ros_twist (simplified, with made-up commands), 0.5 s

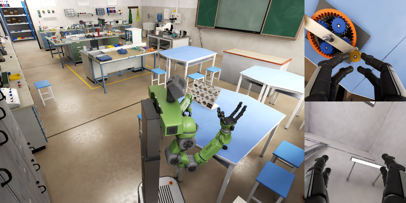R 325 -239 693, -9 -8 99, -99 -8 -9, 126, tips 18 -74 147, 18 74 147, -18 74 147, -18 -74 147. L 402 499 90, 0 0 -100, 88 -48 0, 24, tips 19 19 147, 18 -20 147, -18 -12 144, -18 13 144. Base. Camera -294 -953 1233, 17 84 -51, 98 -20 0

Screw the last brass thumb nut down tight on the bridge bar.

right_twist: {linear: {x: 0.000, y: 0.001, z: 0.000}, angular: {x: 0.00, y: 0.00, z: 0.00}}
right_gripper: {position: 0.126}
right_thumb: {thumb_x: 0.000, thumb_y: 0.000, thumb_z: 0.000}
right_index: {index_x: 0.000, index_y: 0.000, index_z: 0.000}
right_middle: {middle_x: 0.000, middle_y: 0.000, middle_z: 0.000}
right_ring: {ring_x: 0.000, ring_y: 0.000, ring_z: 0.000}
left_twist: {linear: {x: -0.012, y: 0.009, z: 0.000}, angular: {x: -0.01, y: 0.00, z: -0.90}}
left_gripper: {position: 0.009}
left_thumb: {thumb_x: -0.001, thumb_y: 0.002, thumb_z: 0.000}
left_index: {index_x: 0.000, index_y: -0.001, index_z: -0.002}
left_middle: {middle_x: 0.000, middle_y: -0.001, middle_z: -0.001}
left_ring: {ring_x: 0.000, ring_y: 0.001, ring_z: -0.001}
cmd_vel: {linear: {x: 0.000, y: 0.000}, angular: {z: 0.000}}
